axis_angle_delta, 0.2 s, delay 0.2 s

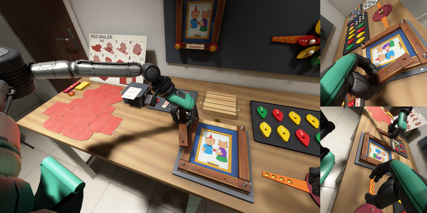R 386 -212 120, 0 0 -100, 17 99 0, 35, tips 15 22 124, 24 72 125, 7 72 125, -10 40 66, -21 39 60. L 465 164 92, 0 0 -100, -38 93 0, 22, tips 15 -29 124, 23 -66 125, 6 -66 125, -10 -41 58, -21 -40 52. Base. Head 30 35. Camera 140 44 482, 62 41 -67, 49 -87 -7

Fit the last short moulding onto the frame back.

right position: 0.0 0.0 0.0; thumb: 0.0 -0.1 0.0; index: 0.0 0.0 0.0; middle: 0.0 -0.1 0.0; ring: 0.0 0.0 0.1; little: 0.0 0.0 0.0
left position: 4.6 -5.0 0.0; rotation: 0.00 -0.01 1.00 33.4; gripper: 0.8; thumb: 0.2 -2.7 -1.0; index: -0.2 1.4 -0.4; middle: -0.1 1.4 -0.6; ring: 0.0 -0.1 -0.1; little: 0.0 0.0 0.0
base: 0.0 0.0 0.0
head: 0.0 -0.1
